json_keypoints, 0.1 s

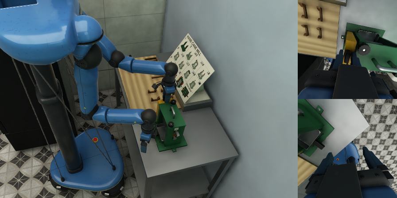R 290 -390 143, 0 0 -100, -64 -77 0, 94. L 494 -192 215, -1 0 -100, -13 -99 0, 26. Base. Camera -37 -1017 1253, 31 61 -73, 92 -39 6
{"right": {"points": [289.6, -390.0, 263.0, 326.4, -346.4, 143.0, 253.1, -433.7, 143.0]}, "left": {"points": [494.8, -192.0, 335.4, 491.2, -214.9, 215.4, 497.2, -168.8, 215.4]}, "base": [0.0, 0.0, 0.000]}

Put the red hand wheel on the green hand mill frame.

{"right": {"points": [289.9, -389.6, 263.9, 326.8, -346.2, 143.9, 253.1, -433.2, 143.9]}, "left": {"points": [494.2, -191.3, 357.1, 491.0, -214.3, 237.1, 497.0, -168.3, 237.1]}}
